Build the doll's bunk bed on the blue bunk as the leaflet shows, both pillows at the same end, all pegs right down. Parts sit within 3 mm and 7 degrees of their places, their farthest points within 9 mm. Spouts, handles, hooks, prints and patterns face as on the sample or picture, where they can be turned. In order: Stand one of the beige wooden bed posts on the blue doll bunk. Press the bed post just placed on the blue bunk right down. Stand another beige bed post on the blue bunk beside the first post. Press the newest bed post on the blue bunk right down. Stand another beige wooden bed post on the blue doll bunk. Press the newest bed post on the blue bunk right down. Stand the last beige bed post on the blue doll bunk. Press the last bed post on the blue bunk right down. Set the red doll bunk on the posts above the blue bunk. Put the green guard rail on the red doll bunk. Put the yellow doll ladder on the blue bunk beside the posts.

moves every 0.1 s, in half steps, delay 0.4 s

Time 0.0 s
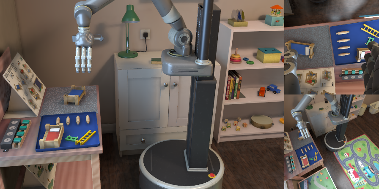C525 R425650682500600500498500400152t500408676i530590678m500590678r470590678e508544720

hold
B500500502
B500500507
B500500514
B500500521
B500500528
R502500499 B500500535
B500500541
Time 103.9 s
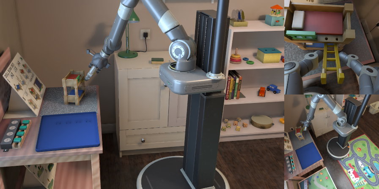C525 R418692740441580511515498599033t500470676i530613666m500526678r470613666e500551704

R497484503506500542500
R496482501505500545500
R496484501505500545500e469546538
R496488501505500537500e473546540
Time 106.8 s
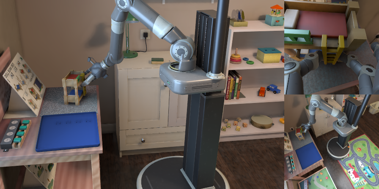C525 R410703741427568512514497599031t500470676i530596676m500525678r470597676e481567696

R500506500
R500508500
R500506500
hold
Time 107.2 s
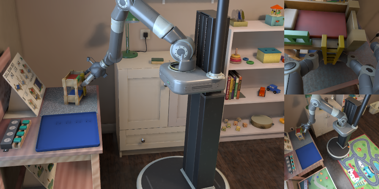C525 R410703742429570512514497599031t500470676i530595676m500525678r470597676e481566696

hold
Rt500509497i500502499m500488496r500501499
Rt500518494i500506497m500474490r500504497
R500506500t500528488i500505498m500460480r500504498
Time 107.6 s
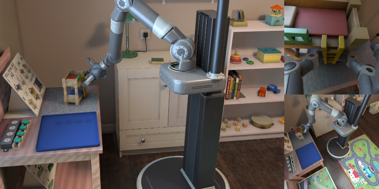C525 R410705742429570512514497599031t500470676i530595676m500525678r470597676e480567697

R500510500t500530488i500501500m500457478r500501499
R500516500500500503500t500530488i500497501r500497501
R500518500501500504500t500529488i500496502m500457478r500496502
R501520502i500497501r500497502
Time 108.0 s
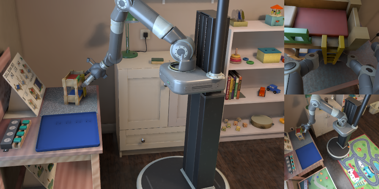C525 R410705741429570512514497599030t500471675i530598674m500524678r470598674e480567697

R501520502i500498501r500498501
hold
hold
R503506500
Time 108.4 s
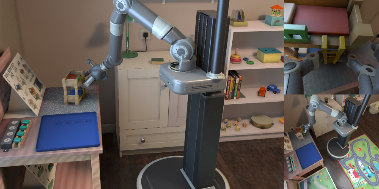C525 R410707741428568512514497599029t500472675i530597675m500524678r470597675e478570697

R503500500
R501500502
R501500502
hold
